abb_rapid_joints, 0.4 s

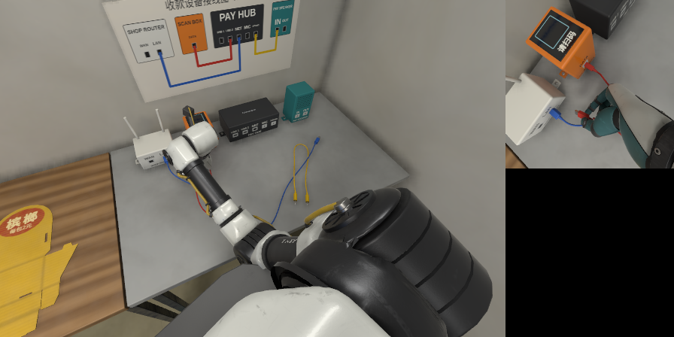R joints 21 -1 93 -1 -88 107, 561 -214 58, 50 57 -65, 4 -77 -64, 0, tips 17 35 124, 16 56 125, 6 44 68, -10 41 60, -22 41 54. Torso joints 387. Base. Head -43 52. Camera 55 -53 662, 44 -42 -79, -68 -74 1
MoveAbsJ [20.8,-0.6,93.0,-1.0,-88.1,107.2], vmax, fine, tool0;
g_MoveTo 0.1;
Set_thumb [16.6,35.0,124.2];
Set_index [16.1,55.9,125.3];
Set_middle [6.3,44.2,67.7];
Set_ring [-9.8,41.2,60.5];
Set_little [-21.6,40.5,54.4];
Set_torso [386.8];
Set_base [0.0,0.0,0.0];
Set_head [-42.7,51.6];

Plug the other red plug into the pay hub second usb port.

MoveAbsJ [20.7,-1.0,93.2,-1.6,-88.2,107.1], vmax, fine, tool0;
g_MoveTo 0.0;
Set_thumb [15.6,39.0,123.2];
Set_index [17.0,50.9,124.3];
Set_middle [6.3,44.2,67.8];
Set_ring [-9.9,41.2,60.6];
Set_little [-21.2,40.8,54.1];
Set_base [9.2,-65.0,-12.1];
